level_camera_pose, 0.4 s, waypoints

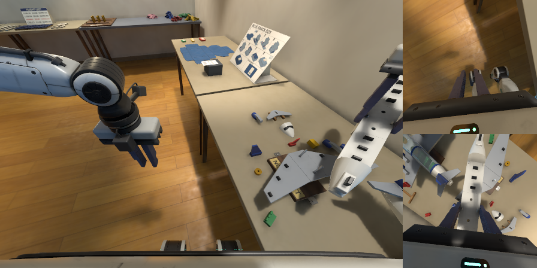R 459 244 255, 4 99 -12, -68 12 73, 56. L -161 368 207, 0 100 0, 100 0 -2, 25. Base. Head 0 49. Camera 477, 0 75 66, 100 0 0
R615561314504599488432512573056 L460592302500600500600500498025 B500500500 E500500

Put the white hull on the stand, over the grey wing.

R599568307507596472403514522046 L460592302501600500600499498025
